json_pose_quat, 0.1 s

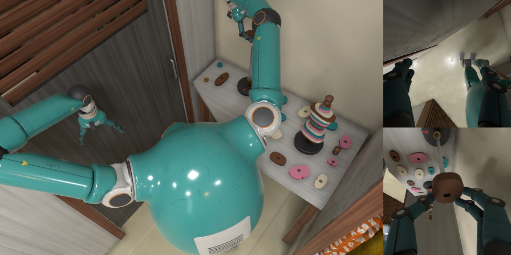R 475 -449 340, -46 -38 -80, 51 -85 11, 44, tips 0 -32 145, 12 35 147, -12 23 145. L 278 282 285, 7 7 -100, -8 -99 -8, 126, tips 0 75 145, 12 -74 147, -12 -74 147. Base. Camera -387 74 1113, 55 -11 -82, -34 -93 -10
{"right": {"position": [0.475, -0.449, 0.340], "rotation": [0.133, 0.919, 0.234, -0.287], "gripper": 0.044, "thumb": [0.000, -0.032, 0.145], "index": [0.012, 0.035, 0.147], "middle": [-0.012, 0.023, 0.145]}, "left": {"position": [0.278, 0.282, 0.285], "rotation": [0.037, -0.998, 0.041, -0.032], "gripper": 0.126, "thumb": [0.000, 0.075, 0.145], "index": [0.012, -0.074, 0.147], "middle": [-0.012, -0.074, 0.147]}, "base": [0.000, 0.000, 0.000]}

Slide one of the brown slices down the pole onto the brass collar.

{"right": {"position": [0.474, -0.448, 0.332], "rotation": [0.132, 0.920, 0.228, -0.290], "gripper": 0.030, "thumb": [0.000, -0.022, 0.143], "index": [0.012, 0.021, 0.144]}}
